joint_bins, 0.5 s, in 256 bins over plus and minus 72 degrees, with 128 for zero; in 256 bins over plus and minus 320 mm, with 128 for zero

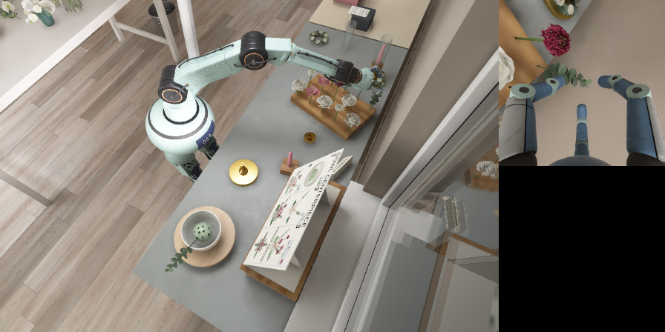R joints -28 54 57 48 22 -32, 703 464 226, 51 61 -61, 72 8 68, 57, tips 0 -37 147, 32 18 146, -32 18 147. Torso joints 303. Base. Camera 760 -616 1236, -30 40 -87, 87 49 -7

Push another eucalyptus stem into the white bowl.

128 130 126 128 128 129 103 128 128 128 128 128 128 128 128 128 128 128 128 128
